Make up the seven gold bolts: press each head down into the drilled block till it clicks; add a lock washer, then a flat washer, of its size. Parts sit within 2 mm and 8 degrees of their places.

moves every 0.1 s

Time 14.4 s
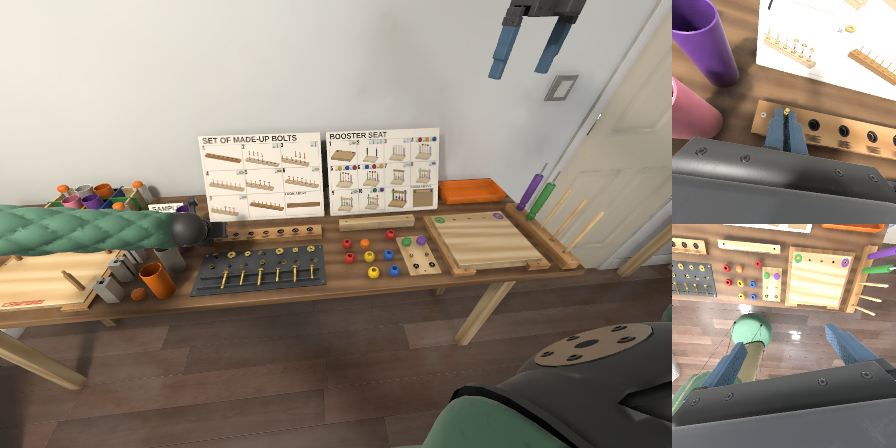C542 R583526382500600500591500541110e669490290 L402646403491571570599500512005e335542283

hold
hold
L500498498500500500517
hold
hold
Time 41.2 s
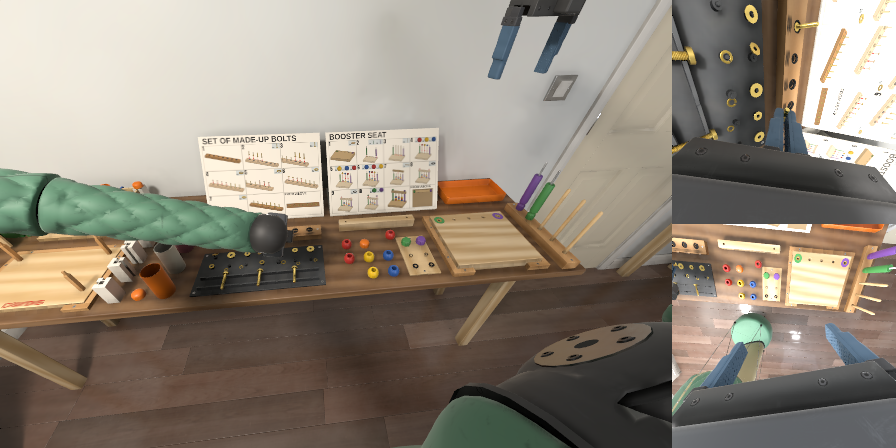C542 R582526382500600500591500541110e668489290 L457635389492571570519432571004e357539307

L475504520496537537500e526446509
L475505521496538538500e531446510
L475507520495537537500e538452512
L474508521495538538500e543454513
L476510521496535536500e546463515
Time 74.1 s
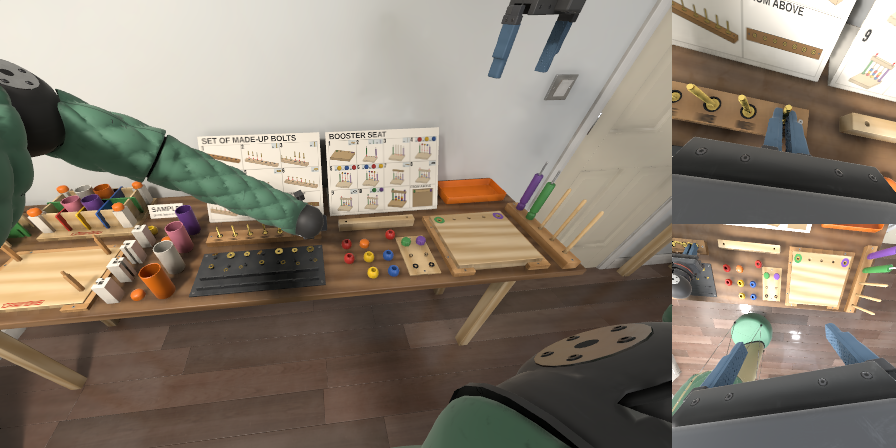C542 R582526382500600500591500541110e668489290 L476647412491571570599500512008e396525327

hold
hold
hold
hold
hold
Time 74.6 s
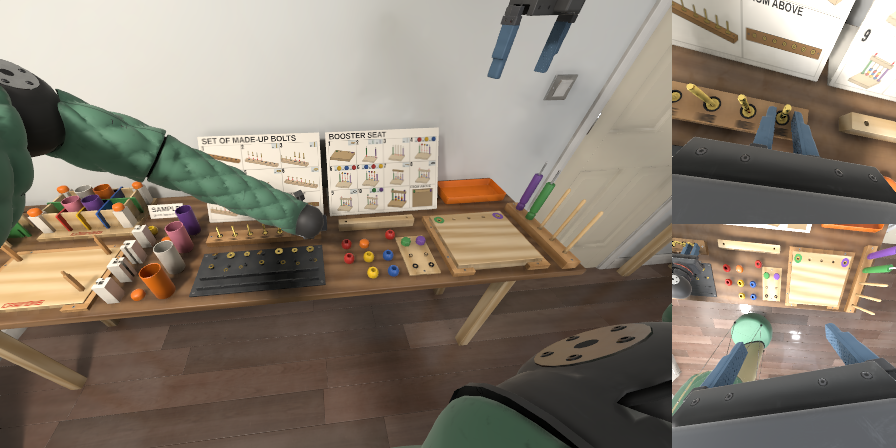C542 R582526382500600500591500541110e668489290 L476647412491571570599500512023e396525327

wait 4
L499498498
hold
hold
hold
L500493490
L499487481
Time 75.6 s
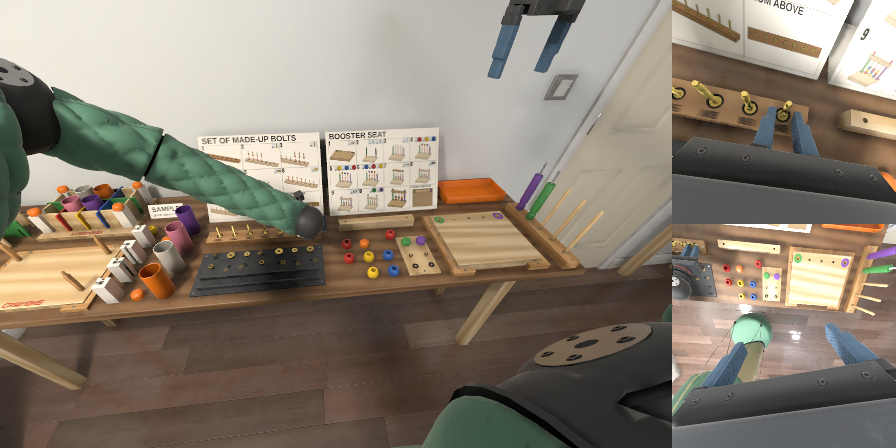C542 R582526382500600500591500541110e668489290 L476645409491571570599500512023e395524327

L489486472495501499500
L475489468489502499500
L461494468484503499500e457493478
L454499470482504498500e442510473
L448503470479505498500e446510472
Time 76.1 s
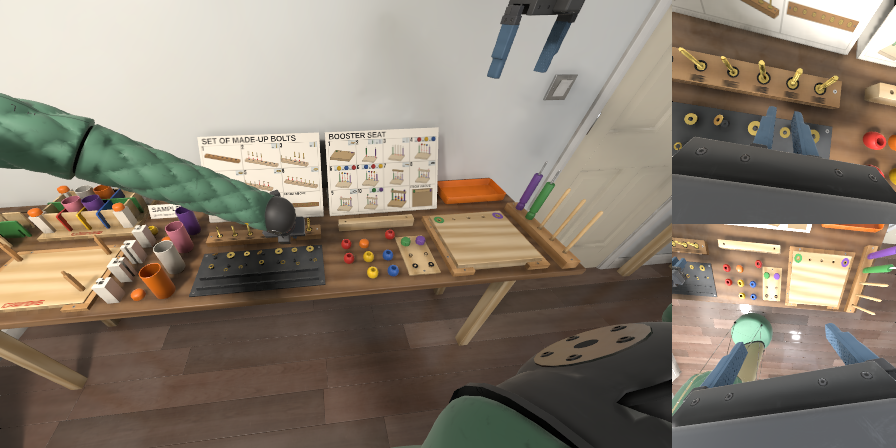C542 R582526382500600500591500541110e667489290 L460642394496585552600500507023e377518316

L448503472479505499500e452510472
L450502472479505499500e462507475
L451503471479504500500e467504476
L452501472479504500500e475502480
L451503472480504500500e476506481
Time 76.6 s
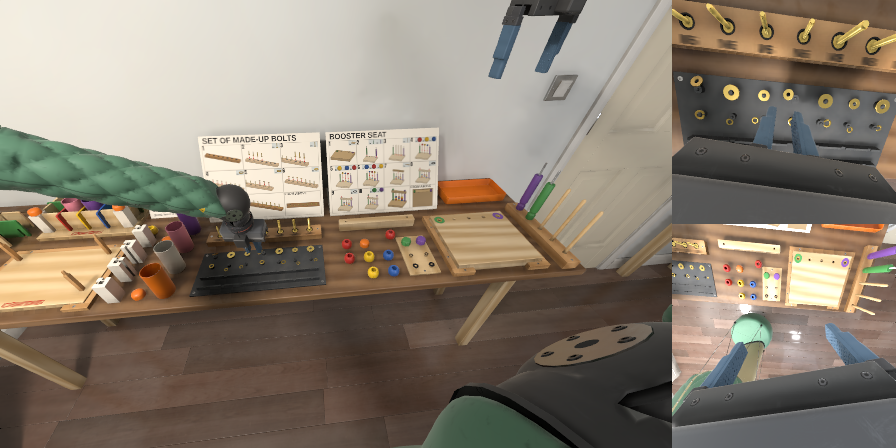C542 R583526382500600500591500541110e668490290 L435644379500598518600500499023e357519302

L451503473482504500500e474512480
L455504474485504501500e470527479
L464504479490502501500e473527481
L474504485e484516488
L487502492
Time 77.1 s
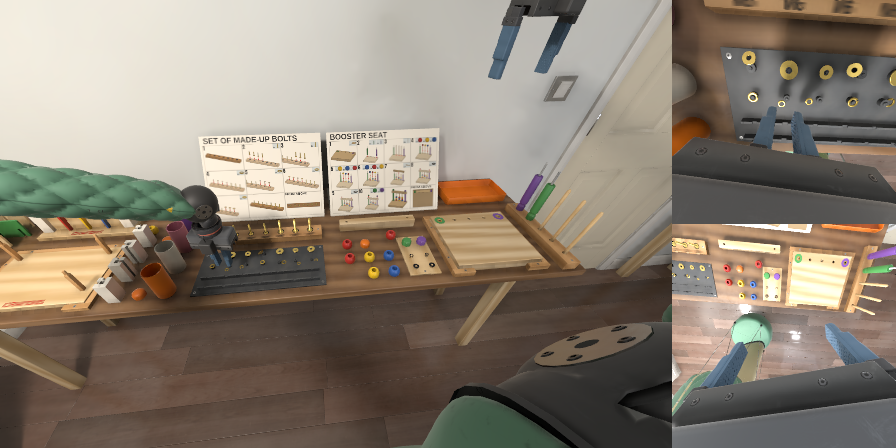C542 R583526382500600500591500541110e669490290 L417647369500600500600500495023e344527290

L496500496
hold
hold
hold
hold
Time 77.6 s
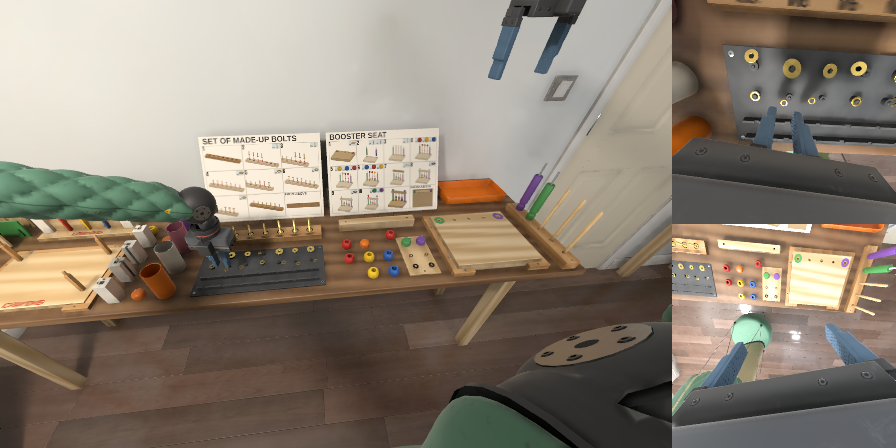C542 R583526382500600500591500541110e668490290 L417647369500600500600500495023e342527289

L498499499
hold
hold
hold
hold
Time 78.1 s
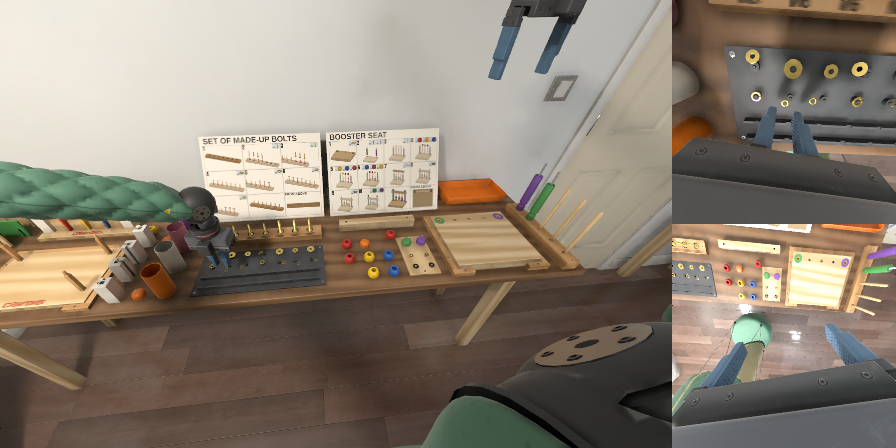C542 R583526382500600500591500541110e669490290 L417647369500600500600500495023e342527289

hold
L499508499
L499516500
L500518500
L500513499
L500508498
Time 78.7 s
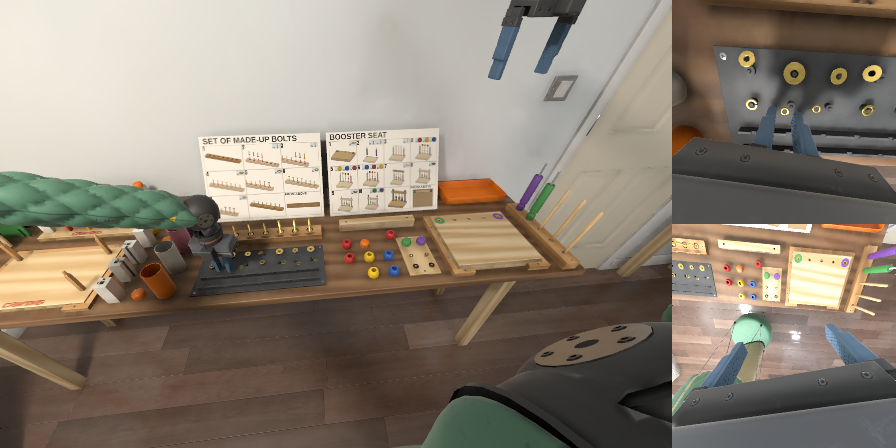C542 R583526382500600500591500541110e669490290 L417654369500600500600500495023e343531291

hold
hold
L499500499
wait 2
L499500499500500500491
hold
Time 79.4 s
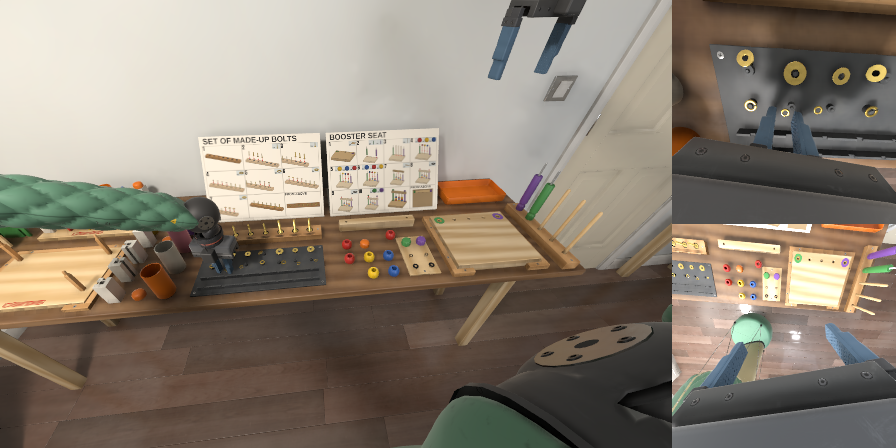C542 R583526382500600500591500541110e668490291 L416655369500600500600500495022e343532291

hold
hold
hold
hold
L500500499500500500496
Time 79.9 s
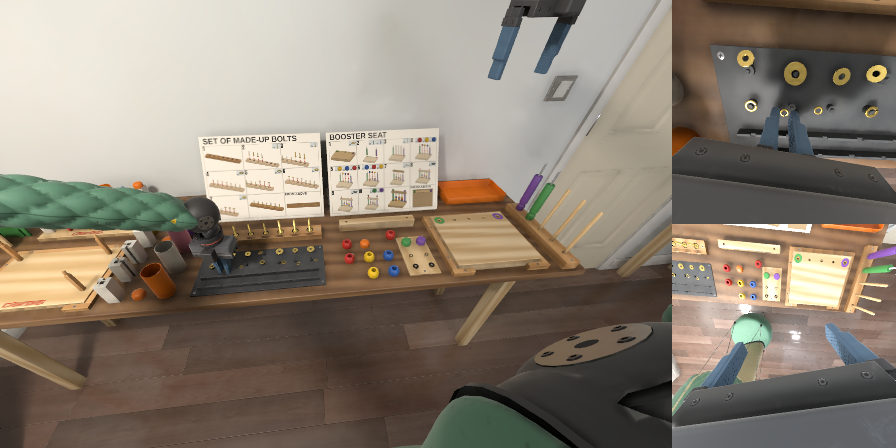C542 R583526382500600500591500541110e668490291 L416655369500600500600500495011e343532291

hold
hold
hold
L499488499
L498477502e502489499
L491469515500497500500
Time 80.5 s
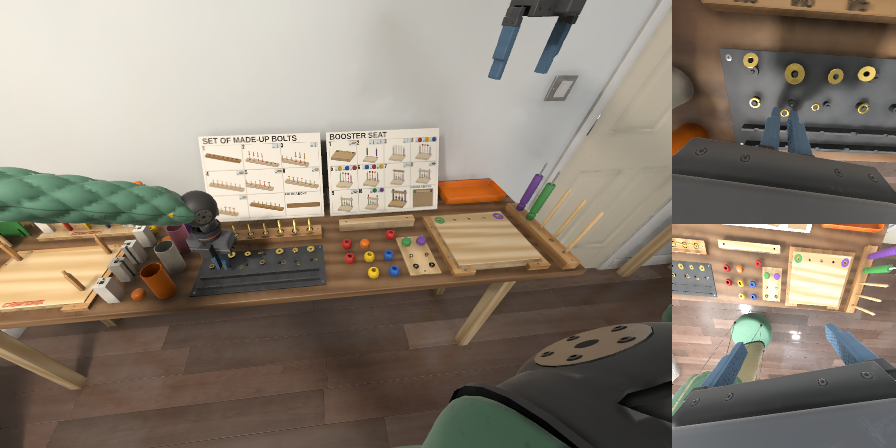C542 R583526382500600500591500541110e669490290 L416649370500600500600500495012e343529290

L483468529500494500494
L477472540500491500494
L475477546500491500494e511502513
L476482548500492500500e515504518
L481487546501493500500e517509521
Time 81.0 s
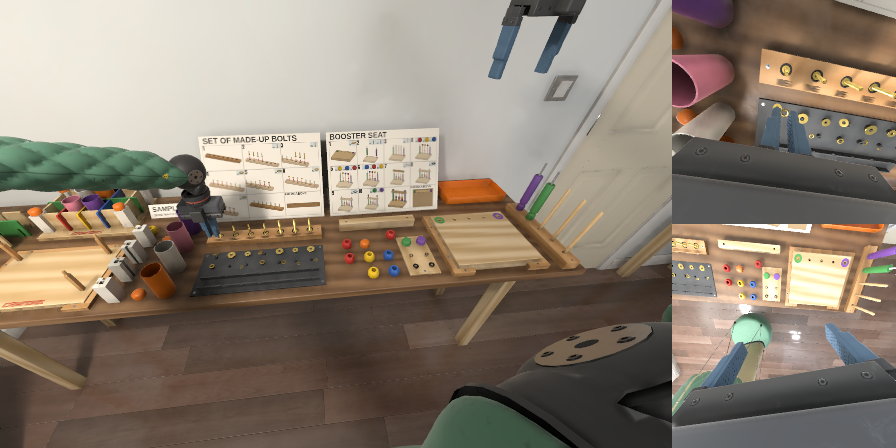C542 R583526382500600500591500541110e669490290 L404637393500600499600500509011e346526293

L488496535e516512520
L494504524
L498506511
L499505502
L500504498
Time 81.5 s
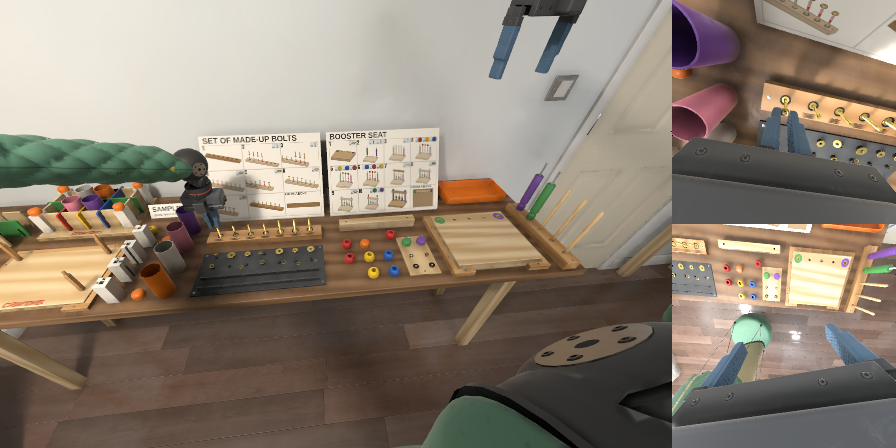C542 R583526382500600500591500541110e669490290 L402639401500600500599500512011e350530298

L500504498
L500504499
L500504499
hold
hold
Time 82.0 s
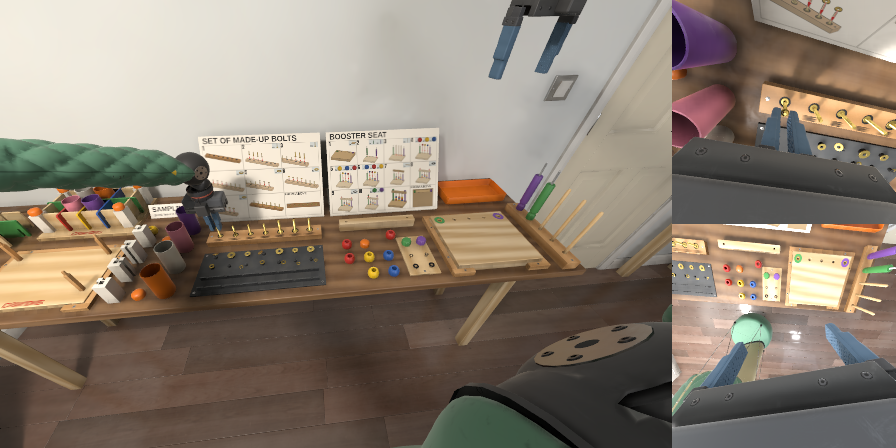C542 R583526382500600500591500541110e669490290 L402641402500600500599500512011e350531299

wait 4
L500498498
hold
hold
hold
L500507499
L500516499
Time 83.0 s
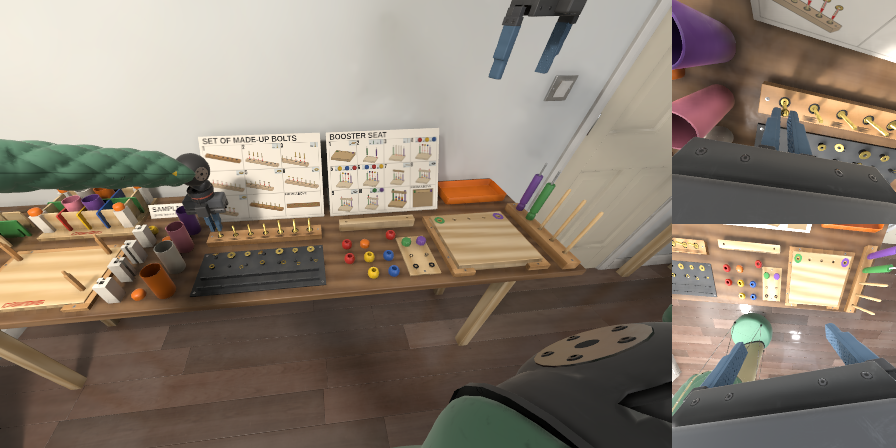C542 R583526382500600500591500541110e669490290 L402643402500600500599500512011e350532299

L500520499
L499517499
L499511499
L499504499500499500510
hold
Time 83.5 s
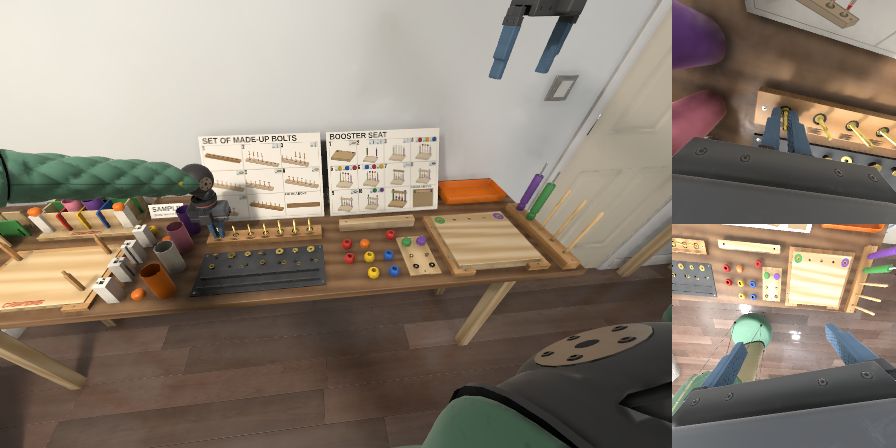C542 R583526382500600500591500541110e669490290 L402650402500600500599500512013e351537300

L500498498
hold
hold
hold
L500495490
L503491481501502500500e496493495
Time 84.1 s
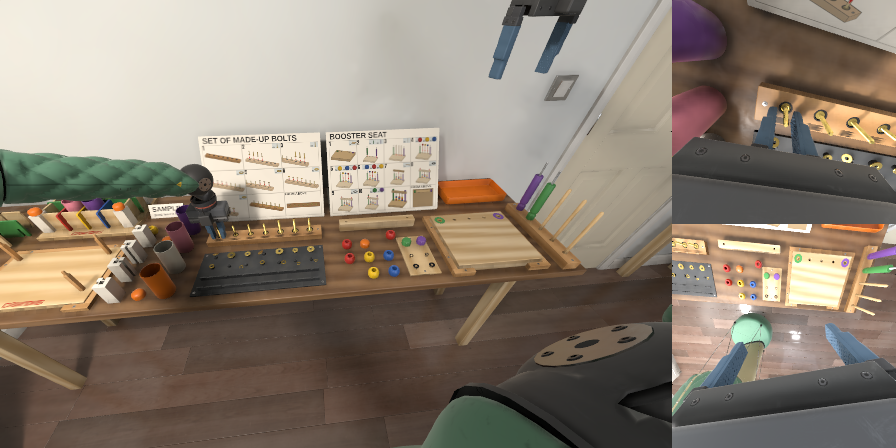C542 R583526382500600500591500541110e669490290 L402649399500600500599500512021e350536299

L511489471501508500500e494489492
L521489464500516500500e495491493
L529493461499524500500e497496496
L535495462500529500500e501497500
L538497463500530500500e504497503
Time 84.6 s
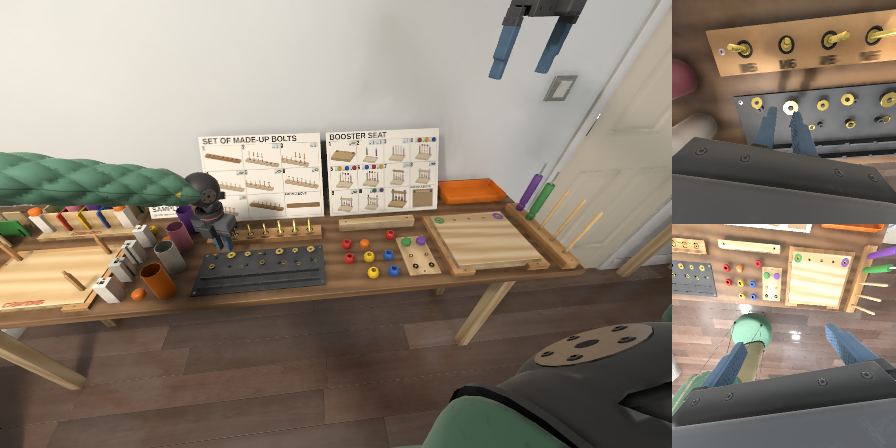C542 R583526382500600500591500541110e669490290 L416646382500600501597500475021e347529295

L534498466499527500500
L527500474499519500500
L518503481500510500500
L509502490
hold
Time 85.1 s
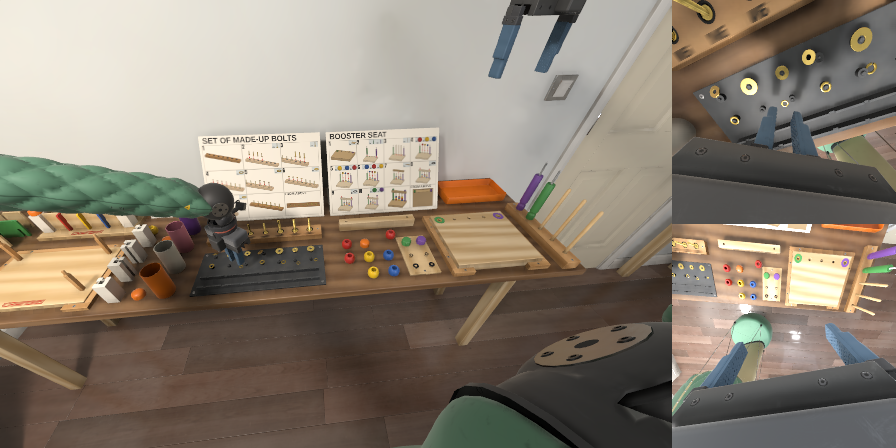C542 R582526382500600500591500541110e668490290 L427646372499600500588501453021e347528295

hold
hold
L500508499
L500517498
L499519498
L499514499e504511507
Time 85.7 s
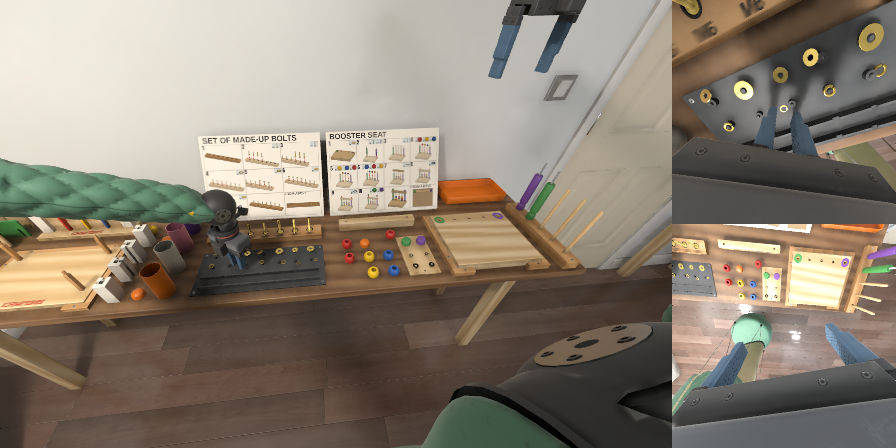C542 R583526382500600500591500541110e668490290 L427652372500600500588500453021e348532297

L499507499e504508506
L499502499e504505505
Le503505504
hold
hold
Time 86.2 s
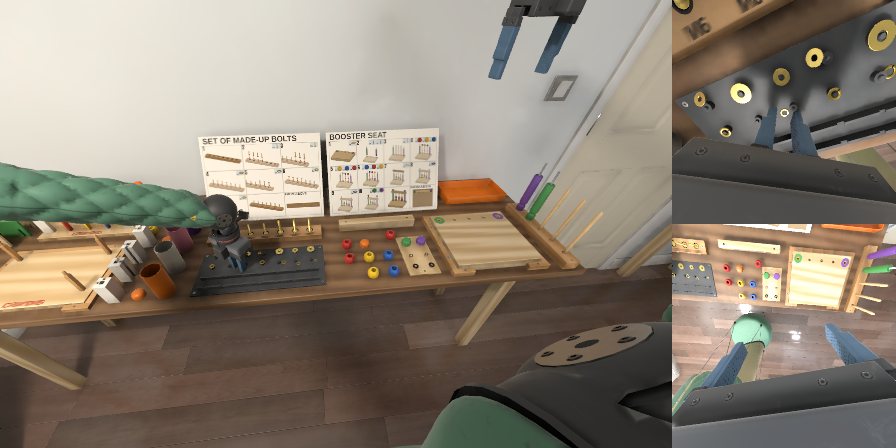C542 R583526382500600500591500541110e668490290 L427655372500600500588500453021e348533297

hold
L500500499500501500493
L500499499
L500499499500500500500
hold
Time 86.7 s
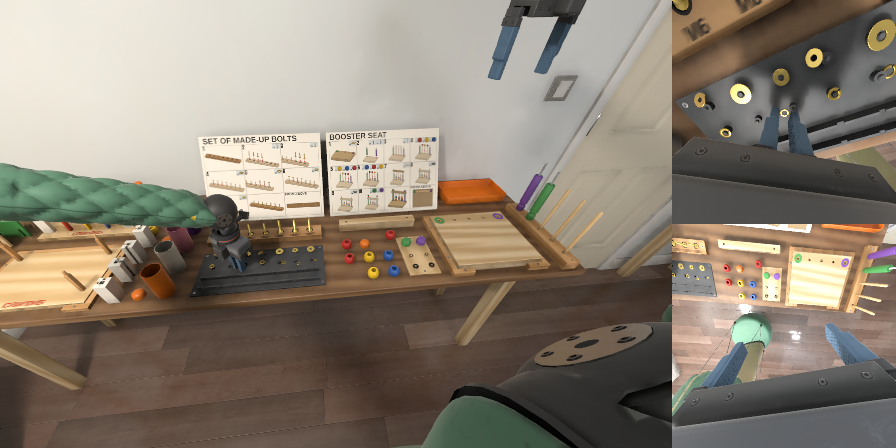C542 R583526382500600500591500541110e668490290 L427655372500600500588500453014e348533298

hold
L500499499500500500496
hold
hold
L499499498
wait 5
L500500499
hold
hold
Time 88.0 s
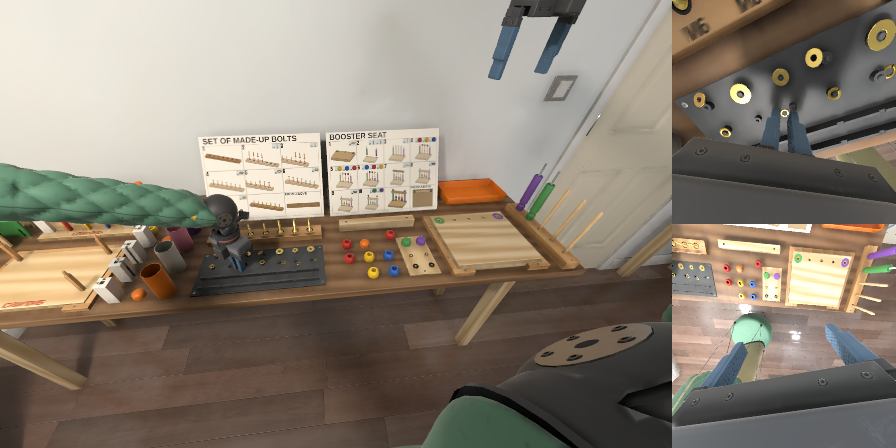C542 R583526382500600500591500541110e668490290 L427655372500600500588500453012e348533298

L499489499
L498478502501498500500
L492470514501489500500e503488500
L486469527500479500494e507489504
L482470539500471500494e510493508
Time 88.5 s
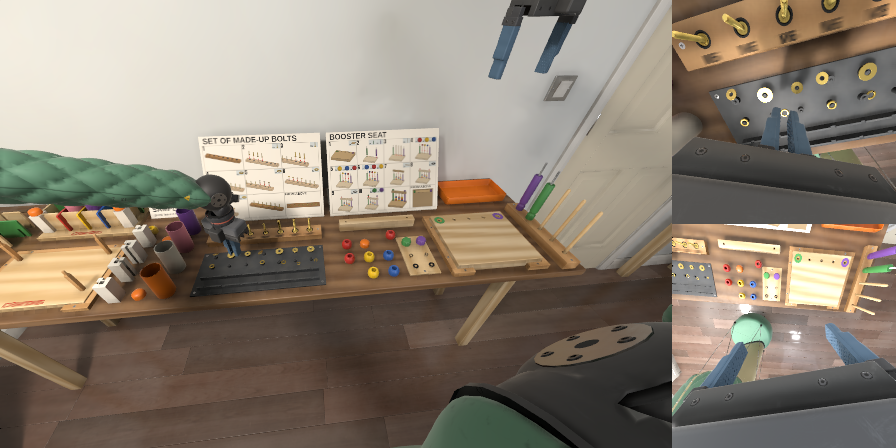C542 R583526382500600500591500541110e669490290 L424644378500600500594500467011e348528296

L480476545500468500494e513498512
L480482547500470500500e516503516
L484489543500477500500e517508518
L489497533501486500500e516512518
L495504521e513513515
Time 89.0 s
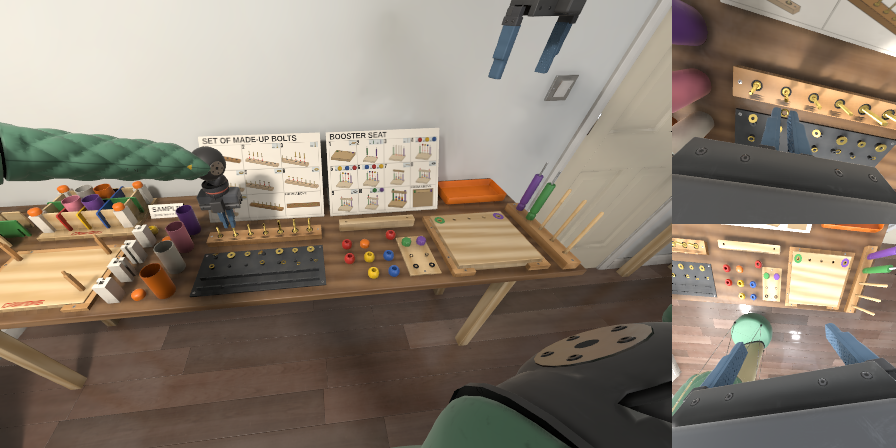C542 R583526382500600500591500541110e668490290 L415637401500600499599500512011e354528302

L498505510e510510511
L499504502e507508508
L500503499e505508506
L500504498
L500504499
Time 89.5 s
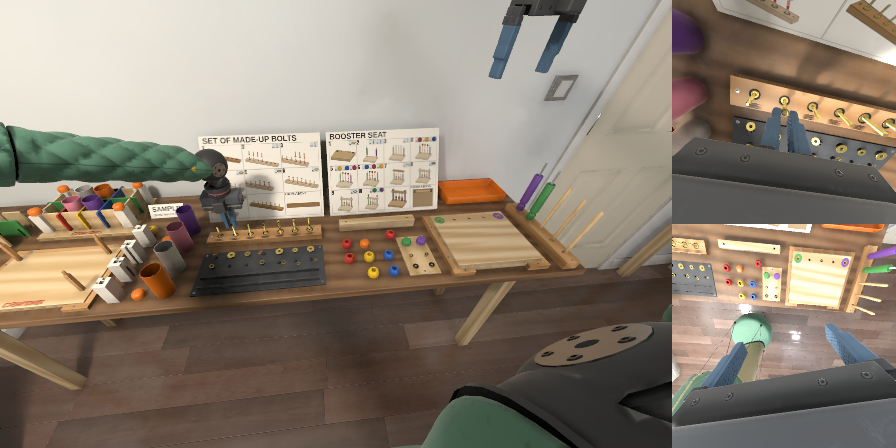C542 R583526382500600500591500541110e668490290 L414640403500600500599500512011e356530304

L499504499
L499502499
hold
hold
hold
L500507498
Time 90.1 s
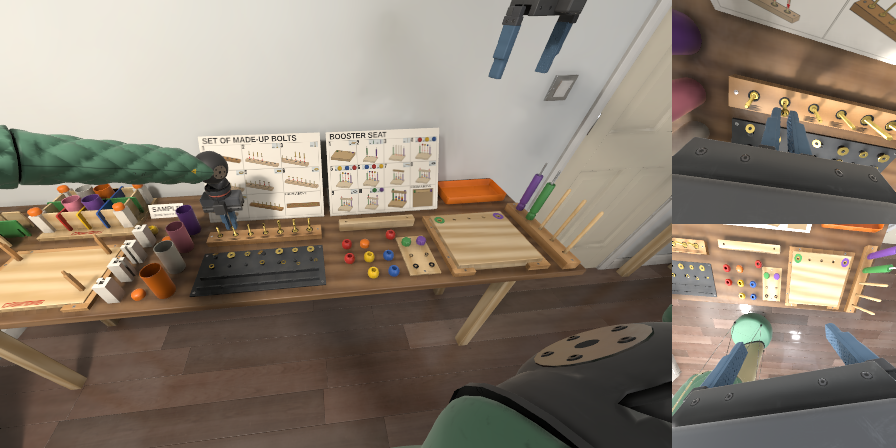C542 R583526382500600500591500541110e668490290 L414641403500600500599500512011e356531304

L500516498
L500521499
L499517499
L499510499
L499503499500500500510
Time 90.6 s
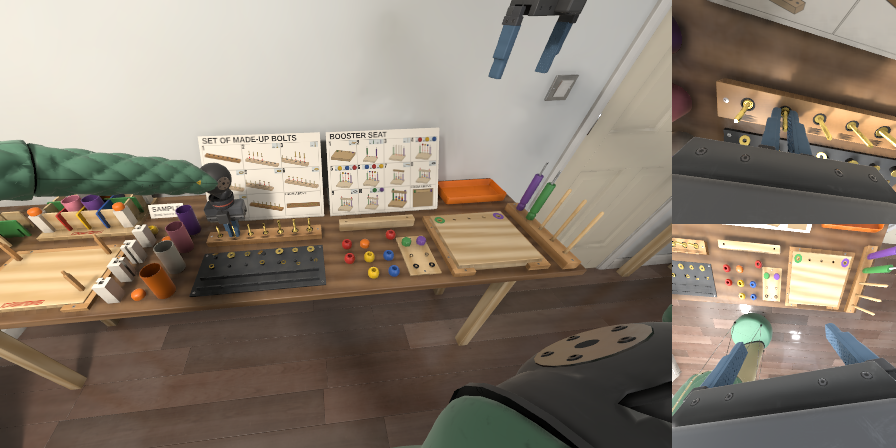C542 R583526382500600500591500541110e669490290 L414650403500600500599500512011e357536305

L500500499
hold
hold
hold
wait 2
L500494489
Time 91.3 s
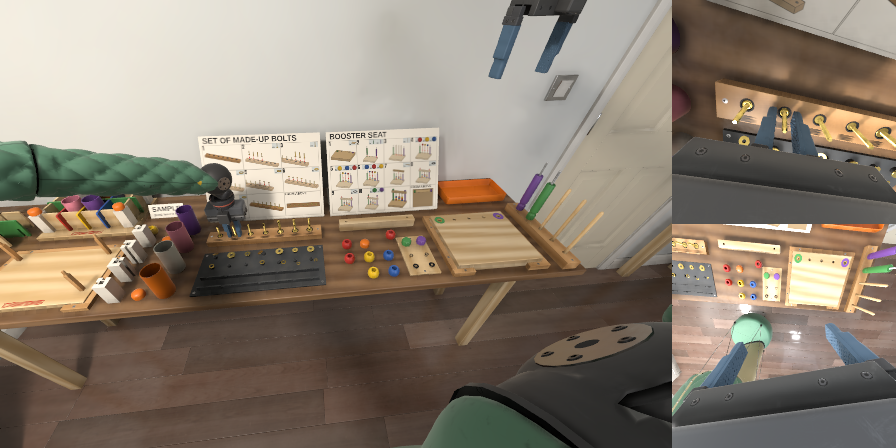C542 R583526382500600500591500541110e668490290 L414650403500600500599500512021e357536306

L504490479500499500500
L517488473500496500500e500489498
L532490472500493500500e508487504
L544493474500490500500e516489511
L549496478500488500500
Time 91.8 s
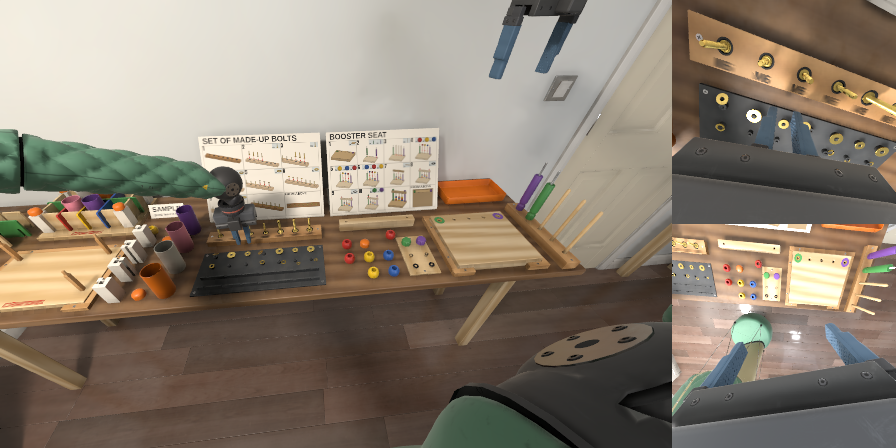C542 R583526382500600500591500541110e669490290 L429646391500600500597500523021e357529305

L553498480500487500500
L552498481500486500500
L552497480500486499500e529496520
L551496480500487499500e531495520
L550497480500489499500
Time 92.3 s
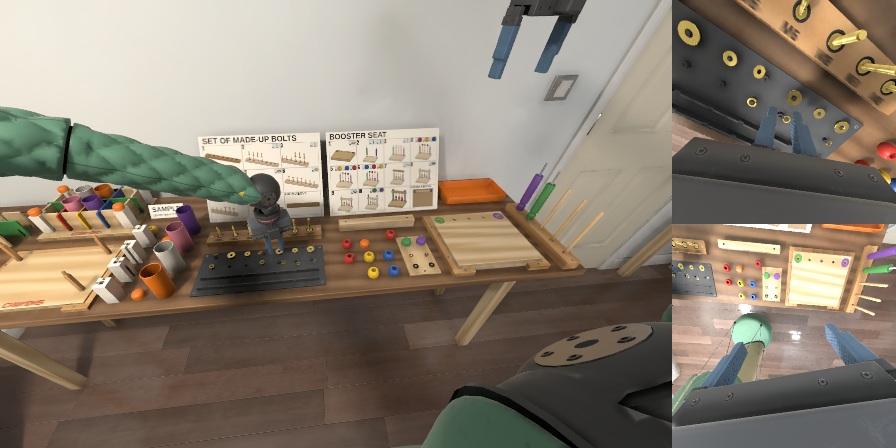C542 R582526382500600500591500541110e668490290 L453646382500600500590500544021e370524313

L548500481500490500500
L536502486500494500500
L525502490
L513501493500499499500
hold
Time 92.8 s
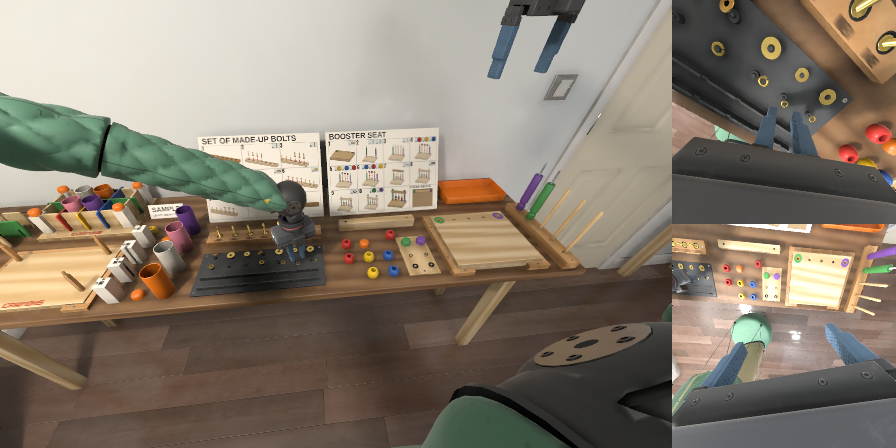C542 R582526382500600500591500541110e667489290 L470647376500600500585500553021e379523319

hold
hold
L500508499
L500516499e507514507
L499518499
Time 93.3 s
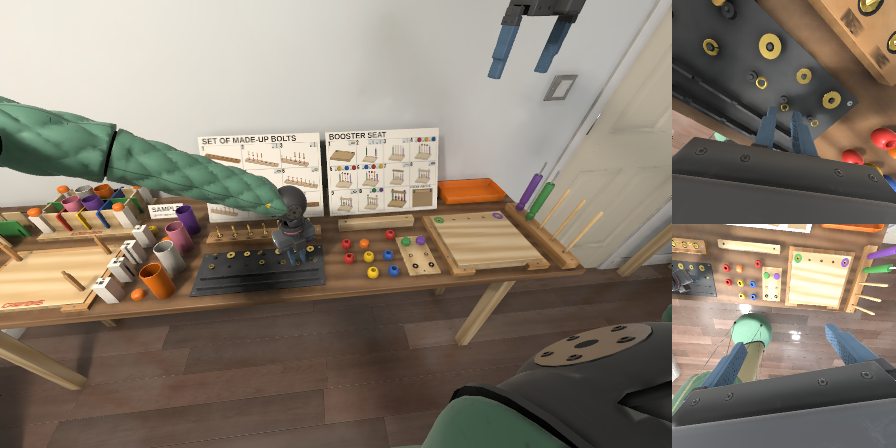C542 R582526382500600500591500541110e668489290 L471651376500600500585500553021e380526320

L499513499
L499508499
hold
L500500499
hold
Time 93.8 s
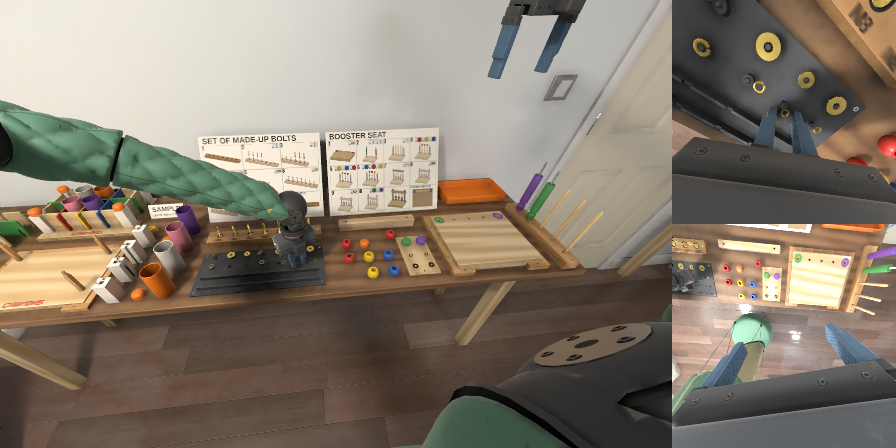C542 R582526382500600500591500541110e668489290 L470654376500600500585500553021e381528321

hold
L500500499500500500493
hold
hold
hold
L499500498500500500496
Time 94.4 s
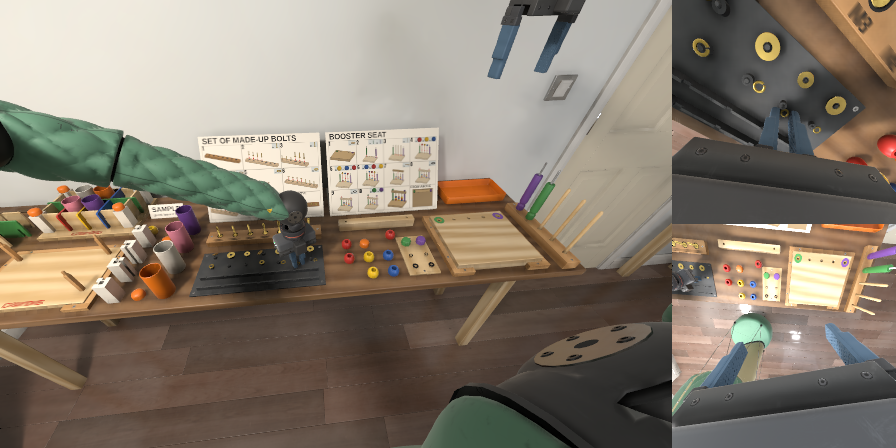C542 R582526382500600500591500541110e668489290 L470654376500600500585500553012e381528321

hold
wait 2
L499490499
L497480500500501500500
L485473506500504500500
L472473512500508500494
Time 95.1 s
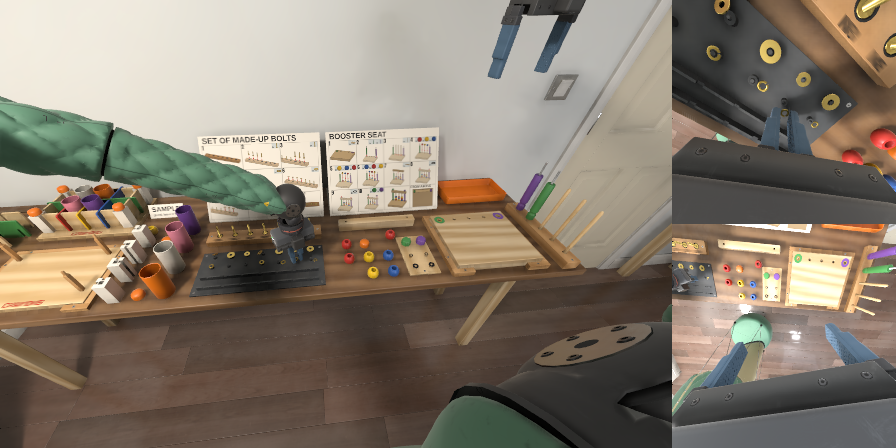C542 R582526382500600500591500541110e668489290 L470650376500600500585500552012e378525319

L460477518500511500494e479497487
L454483521500513500494e478502487
L451487524500514500500e479506488
L452487523500514500500
L452487523501514500500
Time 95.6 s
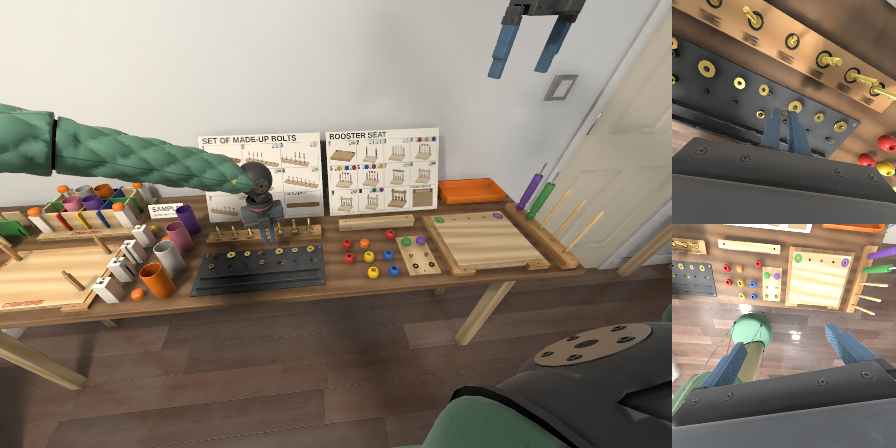C542 R582526382500600500591500541110e668489290 L446640388500600499595500530011e366524310

L453487523501514500500
L459490526500512501500
L468495528500509501500e502513505
L481501525e508512509
L492505519
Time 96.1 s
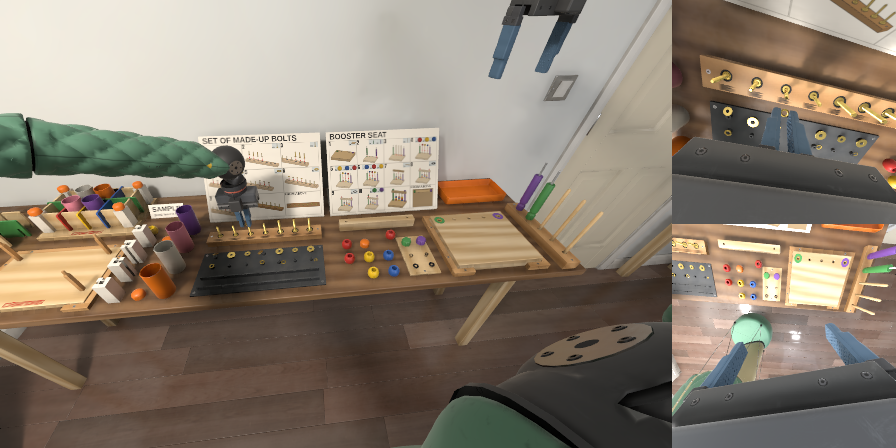C542 R583526382500600500591500541110e669490290 L427637402500600499599500512011e361528308

L499506509
L499505502
L499503498
L499503498
L500504499
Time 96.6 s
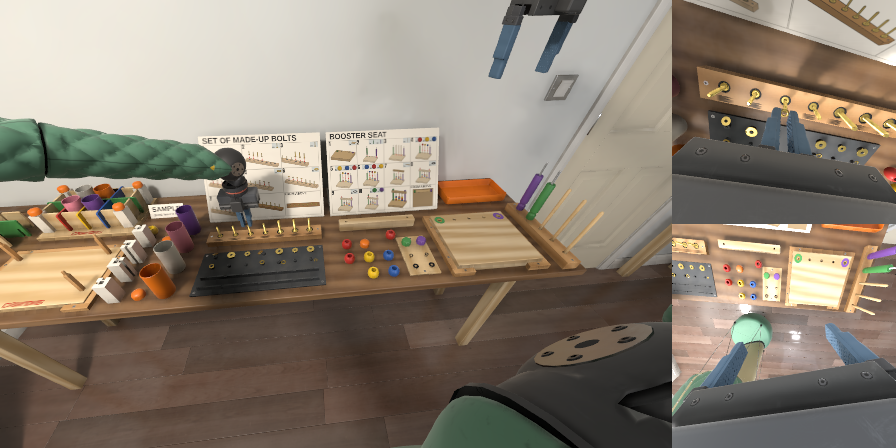C542 R582526382500600500591500541110e668490290 L427640404500600500599500512011e362530309

L500504499
L500502499
hold
hold
hold
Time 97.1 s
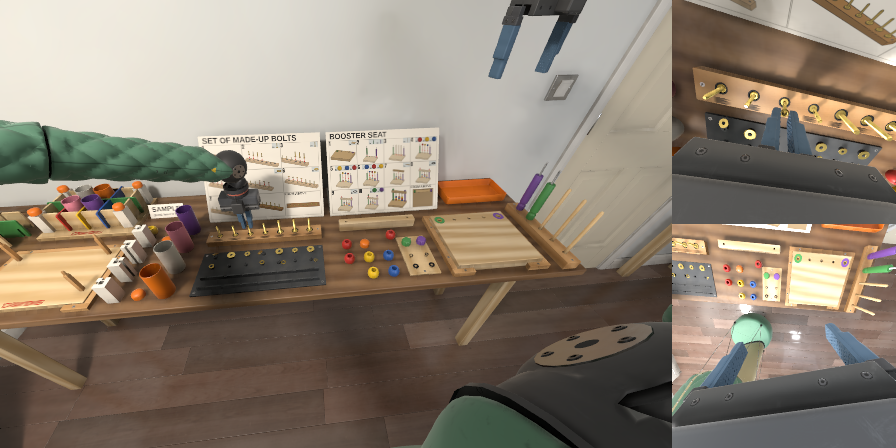C542 R582526382500600500591500541110e668490290 L427641404500600500599500512011e362531309

hold
hold
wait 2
L500507499
L500515499
L499520498
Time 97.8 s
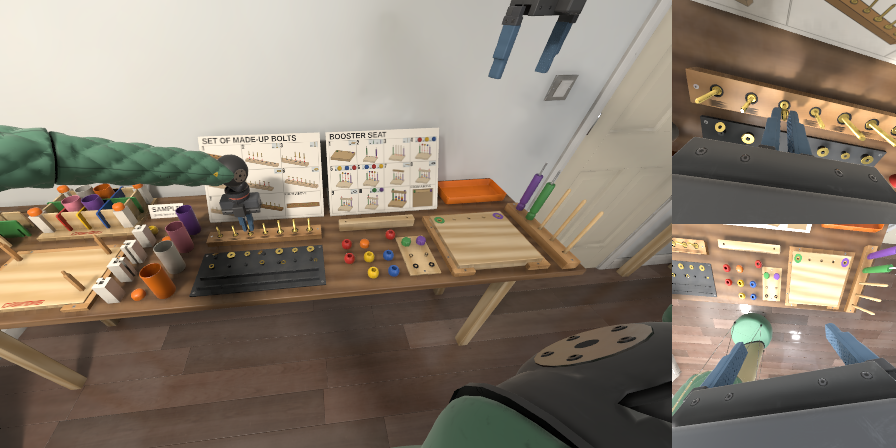C542 R582526382500600500591500541110e668490290 L427646405500600500599500512011e362533310

L499517499
L500510499
L500503499501500500510
hold
hold
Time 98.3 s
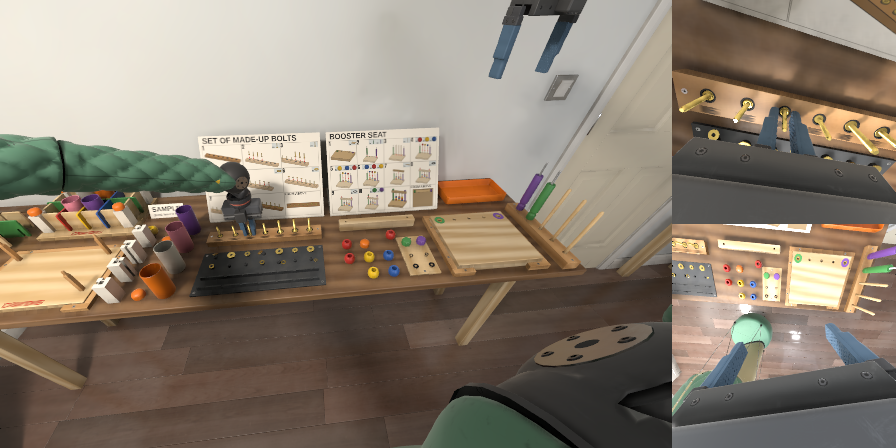C542 R582526382500600500591500541110e668490290 L427650405500600500599500512021e363536311

hold
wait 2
L501495489e502497501
L504491480500498500500
L517488474500488500500
L531490473500476499500
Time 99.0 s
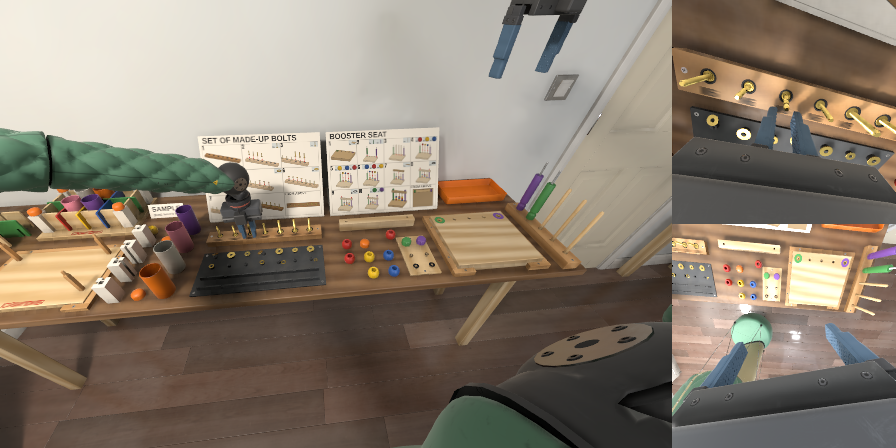C542 R582526382500600500591500541110e669490290 L430647398500600500598500519021e362532309

L544493476500466499500e521489513
L550496481499461500500e531488519
L553498483499459500500e535490521
L552497483500458500500e536491520
L552497481500457499500e537491519
